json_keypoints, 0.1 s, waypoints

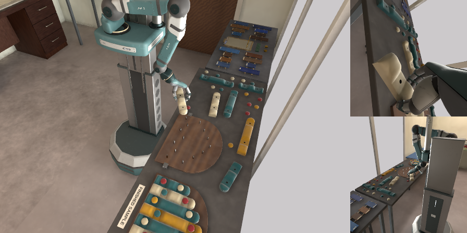R 62 374 77, 35 22 -91, -49 87 2, 40, tips 14 19 124, 21 74 125, 4 75 125. Base. Camera 983 687 997, -63 -24 -74, -38 93 2
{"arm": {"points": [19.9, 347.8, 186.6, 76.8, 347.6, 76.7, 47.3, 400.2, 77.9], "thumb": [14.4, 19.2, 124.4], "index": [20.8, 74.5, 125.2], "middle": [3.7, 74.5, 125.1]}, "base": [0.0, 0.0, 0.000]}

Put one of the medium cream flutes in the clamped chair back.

{"arm": {"points": [19.6, 347.4, 187.1, 73.2, 353.6, 77.5, 50.7, 393.6, 78.4], "thumb": [15.9, 37.6, 121.1], "index": [20.3, 61.7, 122.4], "middle": [4.0, 69.9, 123.9]}, "base": [25.8, -0.3, -0.029]}
